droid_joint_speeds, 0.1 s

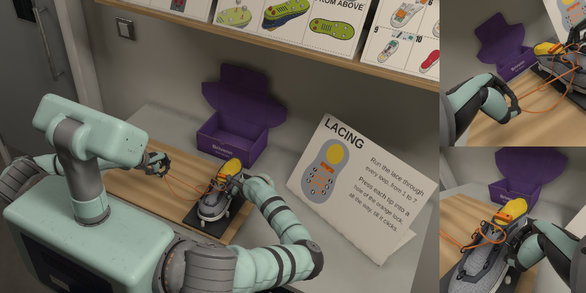R joints 50 36 -59 84 74 -48 72, 513 -27 79, -23 59 -77, 97 14 -18, 0, tips 15 32 90, 16 48 92, 6 38 52. L joints 27 52 -40 120 44 -74 88, 463 182 120, 15 -24 -96, -99 -3 -14, 0, tips 15 -34 91, 16 -43 93, 5 -38 52. Torso joints 358. Base. Camera -366 -492 1150, 66 37 -65, 49 -87 0

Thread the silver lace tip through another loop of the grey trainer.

[0.00, 0.00, 0.00, 0.00, 0.00, 0.00, 0.00, 0.97, 0.000, 0.000, 0.000, 0.000, 0.000, 0.000, 0.000, -0.005, 0.015, 0.00, 0.00, 0.00, 0.00, 0.00, 0.00, 0.00, 1.00, 0.000, 0.000, 0.000, 0.000, 0.000, 0.000, 0.000, 0.000, 0.000, 0.000, 0.000, 0.000, 0.00]
